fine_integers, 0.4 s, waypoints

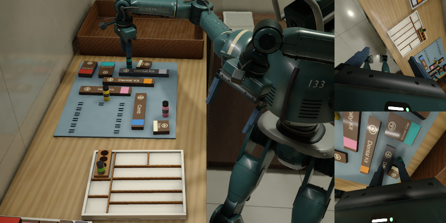R 49 -725 111, -1 1 -100, -37 -93 0, 38. L 419 -48 349, 24 -21 -95, -19 -97 17, 110. Base. Camera 1110 297 956, -62 -48 -62, -61 80 0
4887,-72455,11057,-30799,5916,117,3805,41925,-4762,34947,29089,-2400,3865,11000,0,0,0

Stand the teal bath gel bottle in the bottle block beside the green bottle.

1427,-74817,10305,-30697,6725,78,3805,41952,-4732,34916,29095,-2388,3869,11000,18,12,0
